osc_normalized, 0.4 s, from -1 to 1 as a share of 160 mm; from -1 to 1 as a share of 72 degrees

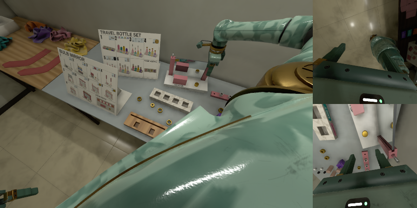R 327 -578 192, -7 -6 -100, 64 -76 0, 60. L 270 398 187, 0 -1 -100, 0 -100 1, 110. Base. Head -35 60. Camera 91 -38 658, 41 -29 -87, -57 -82 0

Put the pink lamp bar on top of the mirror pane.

[-0.452, -0.267, -0.289, -0.033, 0.037, -0.025, -0.09, 0.000, 0.000, 0.000, 0.000, 0.000, 0.000, -1.00, 0.000, 0.000, 0.000, 0.000, 0.000]
